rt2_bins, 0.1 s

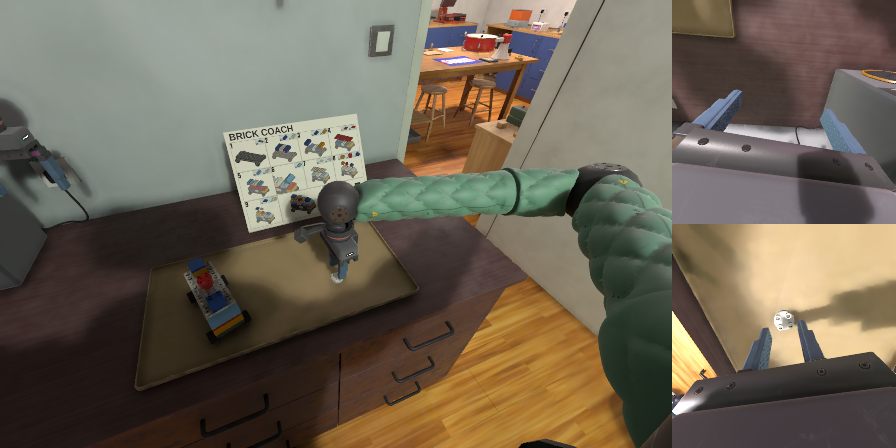R 593 -117 48, 0 0 -100, 97 25 0, 37. L 775 520 261, 0 0 -100, 0 100 0, 110. Camera 145 -15 605, 73 -16 -66, -21 -98 0

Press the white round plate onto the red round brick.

0 128 128 128 128 128 128 170 128 128 128 128 128 128 0
